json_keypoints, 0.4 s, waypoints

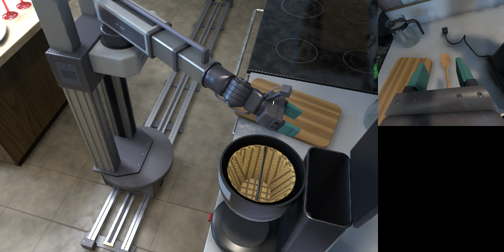R 723 -304 170, 92 -1 -39, -1 -100 0, 60. Camera 605 -955 855, -18 62 -76, 96 28 -1
{"arm": {"points": [612.3, -302.8, 217.0, 723.2, -263.6, 170.2, 722.4, -344.0, 170.1]}}

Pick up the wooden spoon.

{"arm": {"points": [611.5, -302.8, 132.9, 723.2, -263.5, 88.3, 722.4, -344.0, 88.0]}}
